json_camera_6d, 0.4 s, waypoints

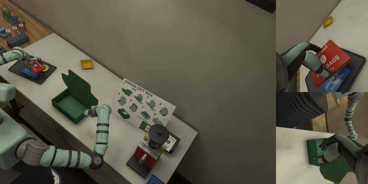R -319 158 1479, -12 29 95, -98 -16 -8, 30, tips 12 18 104, 18 61 106, 4 61 105. L -785 -201 1710, -19 60 77, -62 54 -57, 81, tips 13 12 102, 18 -88 104, 4 -86 105. Base. Camera 2316, 19 -61 -77
{"right": {"position": [-0.319, 0.158, 1.479], "rotation": [-0.128, 0.944, -0.303, -0.984, -0.158, -0.079], "gripper": 0.030, "thumb": [0.012, 0.018, 0.104], "index": [0.018, 0.061, 0.106], "middle": [0.004, 0.061, 0.105]}, "left": {"position": [-0.785, -0.201, 1.710], "rotation": [0.760, 0.591, -0.269, -0.620, 0.537, -0.572], "gripper": 0.081, "thumb": [0.013, 0.012, 0.102], "index": [0.018, -0.088, 0.104], "middle": [0.004, -0.086, 0.105]}, "base": [0.000, 0.000, 0.000]}

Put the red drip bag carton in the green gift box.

{"right": {"position": [-0.319, 0.159, 1.479], "rotation": [-0.128, 0.945, -0.302, -0.984, -0.159, -0.080], "gripper": 0.031, "thumb": [0.013, 0.018, 0.105], "index": [0.018, 0.061, 0.106], "middle": [0.004, 0.061, 0.105]}, "left": {"position": [-0.678, -0.095, 1.639], "rotation": [0.469, 0.745, -0.474, -0.862, 0.268, -0.430], "gripper": 0.071, "thumb": [0.012, 0.004, 0.104], "index": [0.018, -0.081, 0.106], "middle": [0.004, -0.080, 0.106]}, "base": [0.000, 0.000, 0.000]}
